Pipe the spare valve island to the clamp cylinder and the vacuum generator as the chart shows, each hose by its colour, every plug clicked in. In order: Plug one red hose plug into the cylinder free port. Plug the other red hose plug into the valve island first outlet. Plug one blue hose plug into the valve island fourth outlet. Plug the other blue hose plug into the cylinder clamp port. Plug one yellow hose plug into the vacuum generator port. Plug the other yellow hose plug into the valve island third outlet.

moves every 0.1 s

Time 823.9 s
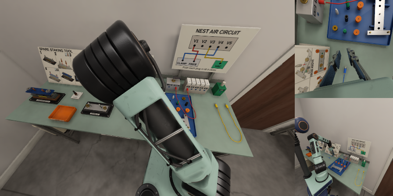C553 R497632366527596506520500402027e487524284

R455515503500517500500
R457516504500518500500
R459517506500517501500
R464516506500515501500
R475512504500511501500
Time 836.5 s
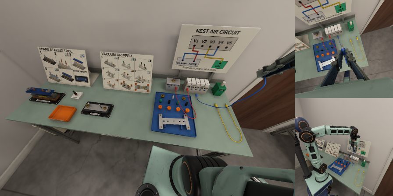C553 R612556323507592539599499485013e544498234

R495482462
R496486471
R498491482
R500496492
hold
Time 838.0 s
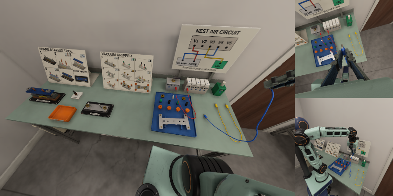C553 R612561314505593538599500485013e543500228

R505545518499501500500
R504546520499500500500
R503546522499500500500
R503544524
R502544526499500499500
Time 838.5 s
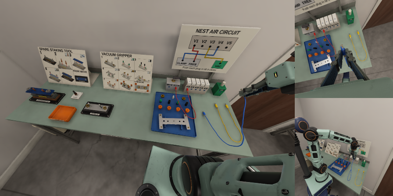C553 R614587325505593535599501485013e546498246

R501542527498500500500
R500541527498501500500
R500541529498501500500
R499541531
R499539532499500499500
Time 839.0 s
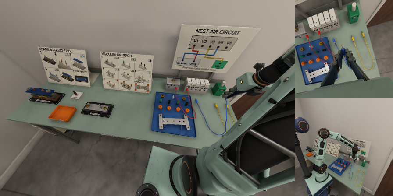C553 R614610341504595531599501484013e548502274

R498538531499500499500e504518545
R497539533499500500500e504520545
R497539533499500500500e507522541
R498539533499500500500e508524538
R497537533e507525535
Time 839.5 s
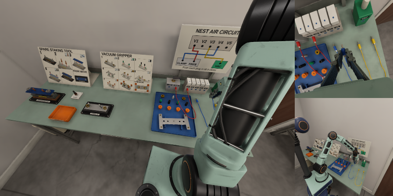C553 R613632358504596528599500484013e551513298

R492534534500500500500
R487529533
R487519525
R489509515
R493503508
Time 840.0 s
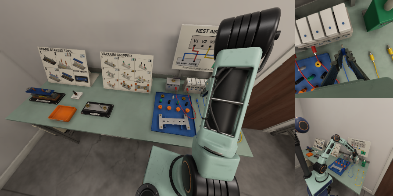C553 R608645373504596527599500484013e551523310

R498501503500500500500
R500500501
hold
hold
R499499504
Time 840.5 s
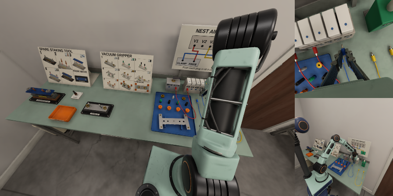C553 R607645374504596527599500484013e551523311

R498499509499499500500
R498500511499498500500
R500500511
R501499510
R501500508
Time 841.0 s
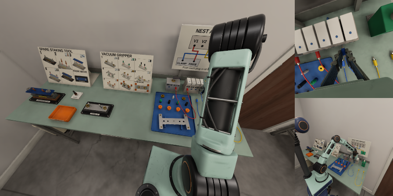C553 R607645379504596526599500486013e550526313

R501500508
R501501509
R502501512
R502501513
R502501516
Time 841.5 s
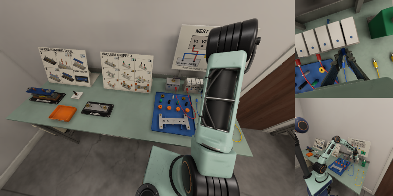C553 R608645383503597525599500486013e551528316

R503501517
R502500514
R502501513
R501501506
R500501500
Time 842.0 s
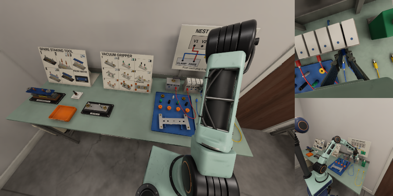C553 R608645382504597525599500486013e551529316

R500501499
hold
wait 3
R500501499
hold
hold
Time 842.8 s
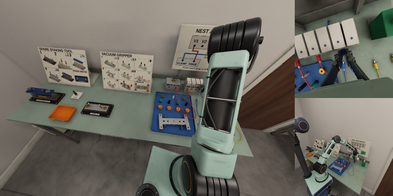C553 R608645382504596527599500486013e551527315

R500501499500500500510
R500501499500500500508
hold
hold
R500496499
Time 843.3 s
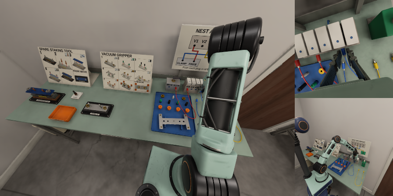C553 R608645382504596527599500486021e551527315

R500490496e495496497
R496484489501502500500
R490482479502504500503
R484488469502507500506
R479501465503509499500
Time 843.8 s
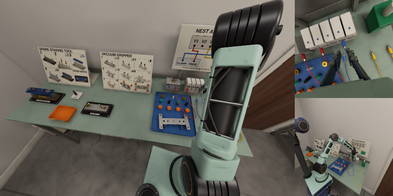C553 R604638373506595529598500480027e546519306

R481509469503509499500
R486508477503507500500
R493504488501504500500
R498502495
R499501499
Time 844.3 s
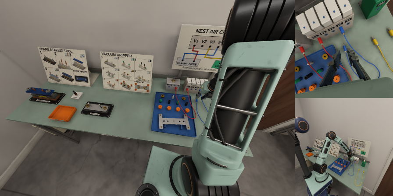C553 R597641363511594533595500470027e544512298

hold
hold
hold
R500506500500500500496
R500512501
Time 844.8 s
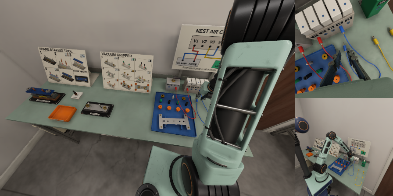C553 R597643363510594532595500470023e545513299

R501521503
R503527505e513513516
R504525505e513513515
R504517505e510510510
R502510503e507506506
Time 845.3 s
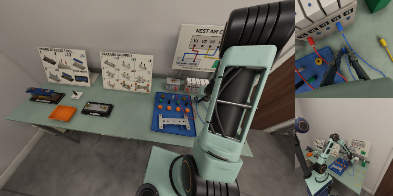C553 R599654365510594532595500470023e550519306

R500506501e504503503
Re502501501
R500502500
hold
R500502500500500500496
hold
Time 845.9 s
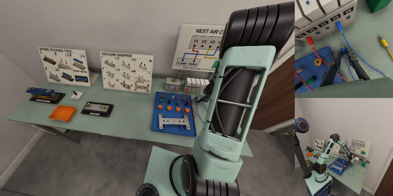C553 R599655365511594532595500470021e551520307

hold
hold
R499501501500500501481
hold
hold
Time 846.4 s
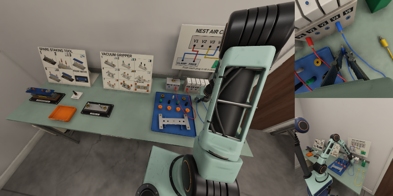C553 R599655365510594532595500469013e551520307

hold
R499497500
R498490499
R498477499500499500500
R496462499
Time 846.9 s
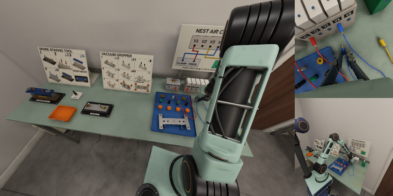C553 R598652365510594533595500470013e549517304

R494454498500499500500
R493451498e475481474
R488452501500498500500
R480455505499497500500
R470464508499496500500
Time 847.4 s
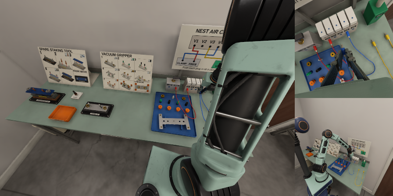C553 R592624365509594533596500473013e537507289

R461477512499495500500
R455488516500494500500
R452497517500494500500e482500497
R452505517500495500500e481503502
R453511517500496500500e481506506
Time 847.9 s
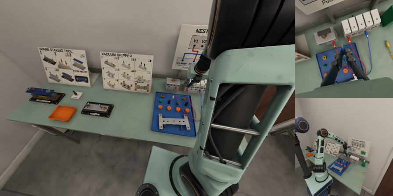C553 R568619373506594534599500483013e528506285

R455516516
R458522516
R464529515
R473536513
R483534509
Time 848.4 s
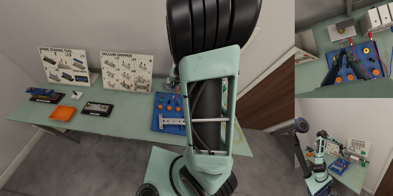C553 R546633382506594533599500485013e518513294

R492525504
R498515501
R500506501
hold
hold
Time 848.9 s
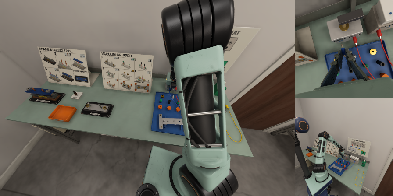C553 R544640383505594534599500485013e518516298

hold
hold
R500499506
R500500511500501500500
R501503510
R501505505
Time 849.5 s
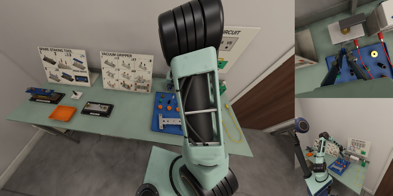C553 R544641387505594533599500484013e517518300

R500507502
R500509501
R500508501
R500505501
R501502504
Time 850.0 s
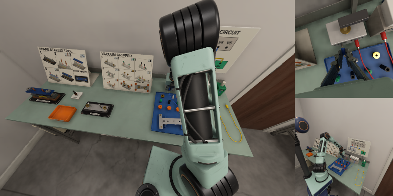C553 R544645388505594534599500484013e517519303

R501500506
R501500506
R502501505
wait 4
R502501504
hold
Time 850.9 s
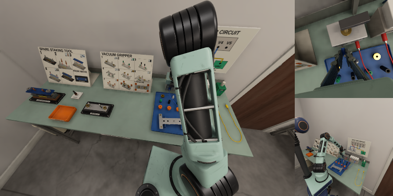C553 R545645389505594533599501484013e518520305

R501501504
hold
hold
R502500501
R502500502
R502500503
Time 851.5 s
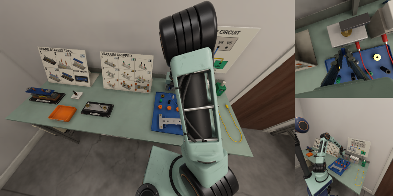C553 R545645390505594534599501484013e518520305

R501500504
hold
R501500504
R502500505
hold
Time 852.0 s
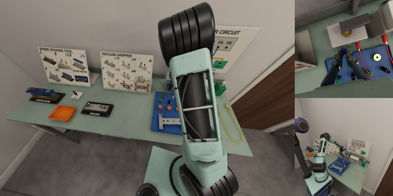C553 R545644390505594533599500484013e517521305

R502499505
hold
R501499504501501499500
R502500504
hold
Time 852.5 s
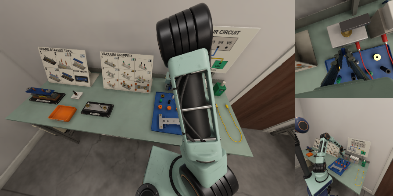C553 R545644390506594533599500484012e517521305

R501499504
hold
R502499504
R503498504501500500500
hold
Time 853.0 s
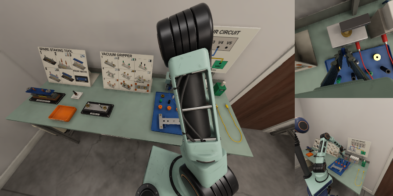C553 R545644390505594533599500484012e517521305

R503499504
R504499504
R504500504
hold
R503501504
hold
R503502504
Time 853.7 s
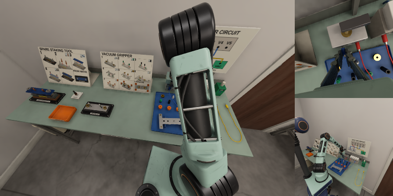C553 R545644390505594533599500484012e518521305

R502502504
R501501504
hold
R501500503
R500499504
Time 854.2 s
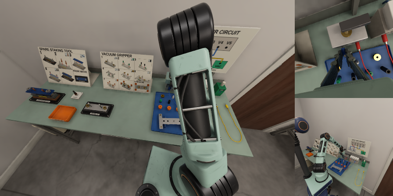C553 R544645390505594533599500484012e517521305

hold
R501498504
R501497504
R501496504
R502496504
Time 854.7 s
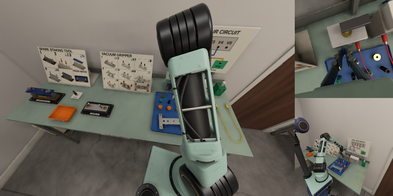C553 R544644390505595532599500484012e517521305

R503496504
R503496504
R504496504
R505496504
R506497504
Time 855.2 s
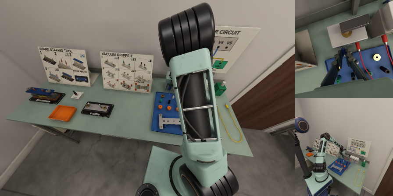C553 R545644390504595532599501485012e518521305

hold
R507498504
R507499504
R507500504
R507501504
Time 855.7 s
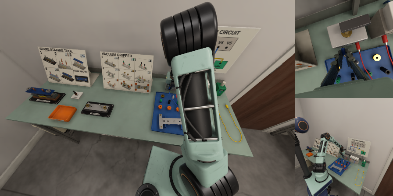C553 R545644390504594533599501485013e519521305

R507502504
R506502504
R506503504
R505504504
R504502503500502500500
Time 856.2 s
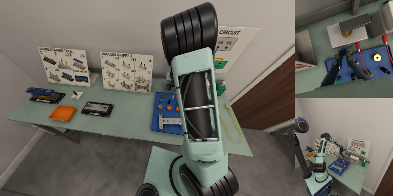C553 R545645390504594533599501485013e519521306

R503501504501502501500
R502500504501501501500
R501499504501501501500
hold
R500498504
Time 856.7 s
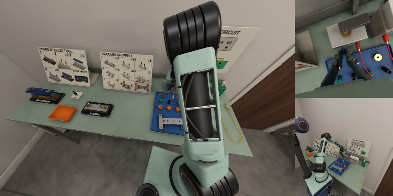C553 R545645390503594533599503483013e520520305

R500498504501500500500
hold
hold
R499498504
R498498505
R497497505
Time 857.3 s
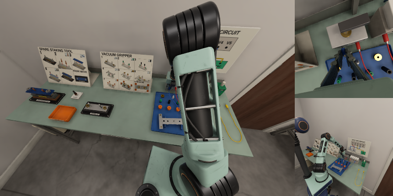C553 R545645390503594533599503483013e519520305

hold
R497496505
R496495505
R495495505
R495494505
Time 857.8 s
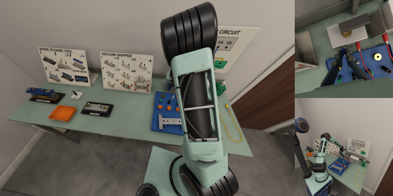C553 R544644390503595532598503483012e518521305

R496493505
R500500500500500500500
hold
hold
R499500500
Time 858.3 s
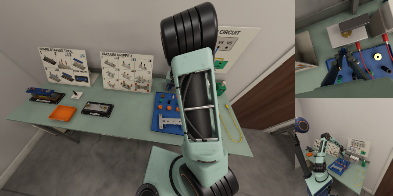C553 R544644390503595532598502482012e518521305

hold
hold
R499499501498500501500
R500499501495500501500
R500498502493500501500
R500497503491500501500
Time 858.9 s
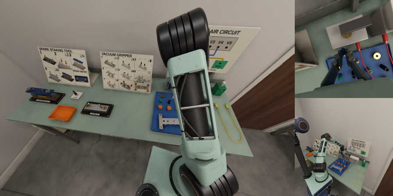C553 R545644390502597524598502482013e517523307

R501496503492500502500
R501496503495500501500
R501496502498500501500
R501496501
R501496504
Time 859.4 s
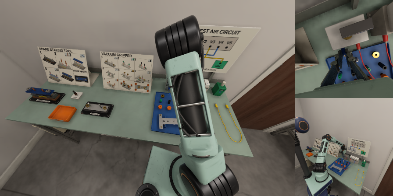C553 R545644391501599515598502482012e517527311

R502496508
R502496512
R503496515
R503496516
R503496515
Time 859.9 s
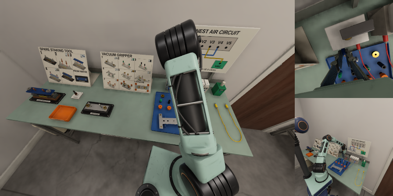C553 R545644392500599512598502482013e517529314

R502496508
R501496502
R500496500
hold
hold
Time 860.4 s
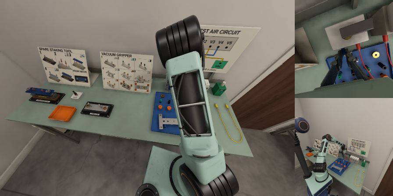C553 R545644390501599515598502482013e517526311

R500499501503499499500
R500501500504497498500
R500502500503498498500
hold
hold
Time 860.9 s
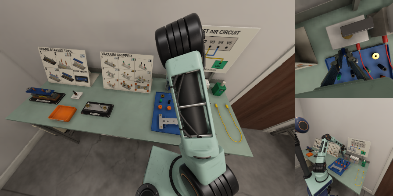C553 R545644391502598519599501485012e517525310

R500501502
R500501504
R501501508
R502501513
R502501516
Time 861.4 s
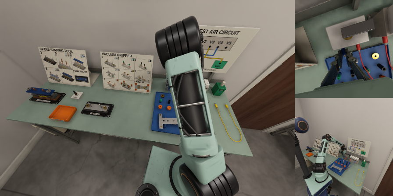C553 R545644392502599516599501485013e517527312

R502501518
hold
R501499512
R500500506
R499500500e496494493
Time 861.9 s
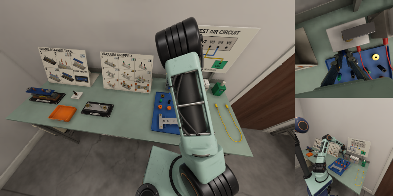C553 R545644392502598517599501485013e517527312

R499500498
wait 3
R499499498
hold
hold
R500500500
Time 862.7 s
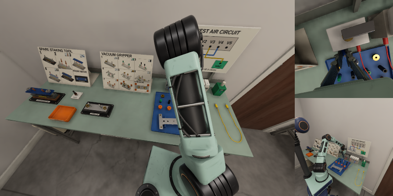C553 R545644392502598519599500485013e516526310

hold
hold
hold
R500500499500500500510
R500500499500500500508
hold
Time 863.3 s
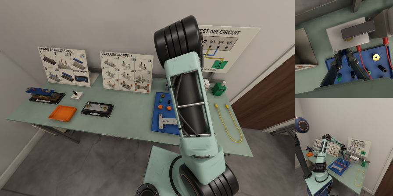C553 R545644392502598519599501485020e516526311

hold
R500497499
R499490495
R504484490
R515480485
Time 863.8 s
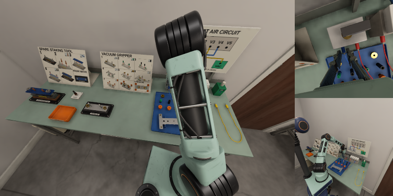C553 R546640390502598519599500485021e517523308

R529482483501499500503
R541491483
R548499483501499500500
R549502484501498500500e524496500
R549501484
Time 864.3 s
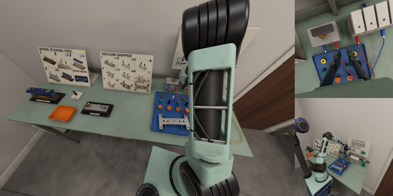C553 R565636381502598521599501486024e529517303

R549501484501499499500
R549502484501499499500
R549502484501499500503
R549501484502499500500
R550501484
